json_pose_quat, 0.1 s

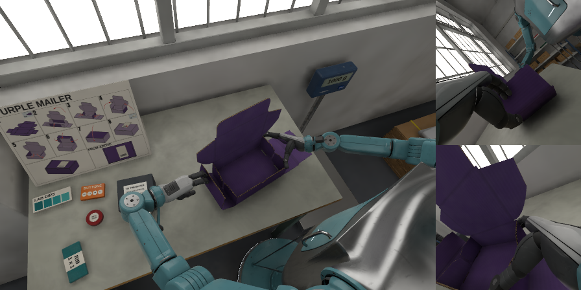R 437 -98 65, 1 95 -30, 99 -6 -16, 96, tips 17 -37 106, 21 130 107, 4 131 108. L 465 201 98, -3 -63 -77, 4 77 -63, 48, tips 15 -15 124, 21 -78 125, 4 -78 125. Base. Camera 194 362 881, 40 -34 -85, -58 -81 5
{"right": {"position": [0.437, -0.098, 0.065], "rotation": [0.449, -0.620, -0.516, -0.385], "gripper": 0.096, "thumb": [0.017, -0.037, 0.106], "index": [0.021, 0.130, 0.107], "middle": [0.004, 0.131, 0.108]}, "left": {"position": [0.465, 0.201, 0.098], "rotation": [0.008, -0.022, -0.942, 0.336], "gripper": 0.048, "thumb": [0.015, -0.015, 0.124], "index": [0.021, -0.078, 0.125], "middle": [0.004, -0.078, 0.125]}, "base": [0.000, 0.000, 0.000]}

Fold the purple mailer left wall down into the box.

{"right": {"position": [0.435, -0.093, 0.059], "rotation": [0.438, -0.612, -0.528, -0.393], "thumb": [-0.003, -0.030, 0.108], "index": [0.021, 0.127, 0.108], "middle": [0.004, 0.131, 0.109]}, "left": {"position": [0.464, 0.159, 0.093], "rotation": [0.006, -0.023, -0.924, 0.383], "middle": [0.004, -0.078, 0.126]}}
